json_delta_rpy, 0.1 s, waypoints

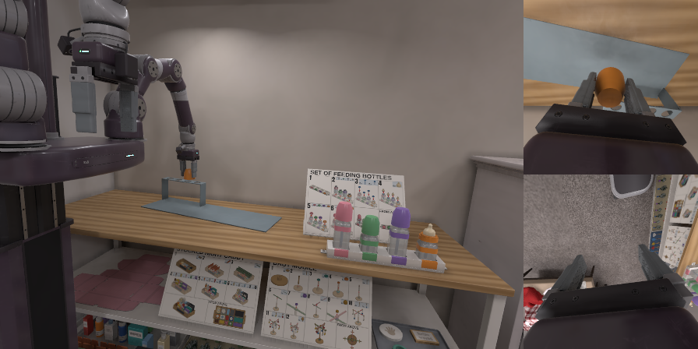R 331 -246 440, 0 0 -100, 0 100 0, 94. L 107 593 199, 1 7 -100, -98 22 1, 51. Base. Camera 668 -689 455, -15 97 -17, 99 16 5

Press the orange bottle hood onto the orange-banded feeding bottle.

{"right": {"position": {"x": -0.7, "y": -0.1, "z": -0.4}, "rotation": {"roll": 0.2, "pitch": 0.0, "yaw": 0.0}}, "left": {"position": {"x": 104.9, "y": -68.9, "z": 31.5}, "rotation": {"roll": -0.4, "pitch": -0.1, "yaw": 0.6}, "grip": 0.44}, "base": {"forward": -0.8, "left": 0.0, "turn_left": 0.0}}
